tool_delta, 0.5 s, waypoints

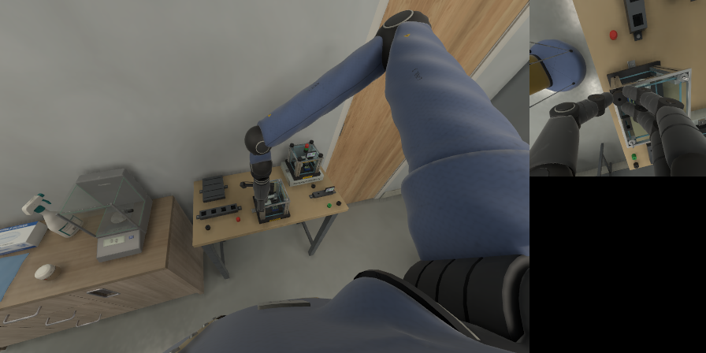R -14 691 454, 0 100 7, 7 -7 100, 13, tips 0 -19 176, 15 17 178, -15 17 178. Base. Head -14 48. Camera 856, 0 75 67, 100 0 0

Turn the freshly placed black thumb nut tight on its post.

R503501501500494589487t500522490i500484494m500485494 B500500500 E500500
